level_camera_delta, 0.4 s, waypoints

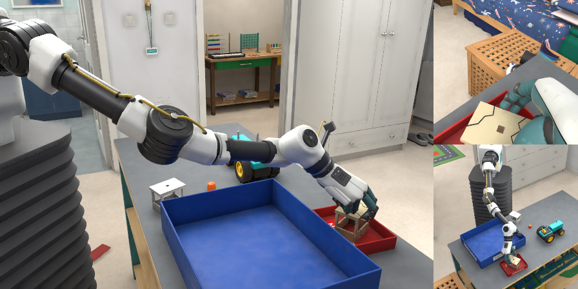R 329 479 781, 30 90 31, 72 0 -70, 58, tips 14 10 124, 24 83 125, 6 83 125, -10 43 56, -22 42 51. Base. Camera 561, -1 37 93, 100 2 0

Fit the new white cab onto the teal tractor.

R479468503500500500523t501488500i500511500m500511500r500498508l501498507 B500500500
